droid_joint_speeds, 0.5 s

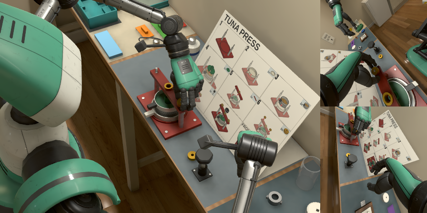R joints 60 66 -32 117 91 -80 -7, 465 -218 170, 0 -1 -100, 64 76 -1, 34, tips 15 22 124, 23 71 126, 6 71 125, -10 40 66, -21 39 60. L joints 124 45 -116 102 136 -54 -55, 463 70 122, 0 0 -100, 7 100 0, 32, tips 15 -23 125, 24 -70 125, 7 -70 125, -10 -39 64, -21 -39 58. Torso joints 229. Base. Camera 19 -672 1041, 30 60 -74, 89 -46 -1

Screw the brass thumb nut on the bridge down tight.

[0.00, 0.00, 0.00, 0.00, 0.00, 0.00, 0.00, 0.65, 0.000, 0.000, 0.000, 0.000, 0.000, 0.000, 0.000, 0.000, 0.000, 0.000, 0.000, 0.000, 0.000, 0.000, 0.000, 0.84, -0.23, -0.83, 0.55, -0.79, 0.89, 2.12, 0.67, 0.000, 0.000, 0.000, 0.000, 0.000, 0.000, 0.000, 0.000, 0.000, 0.000, -0.002, 0.003, -0.001, 0.000, 0.002, 0.000, 0.000, 0.000, 0.000]
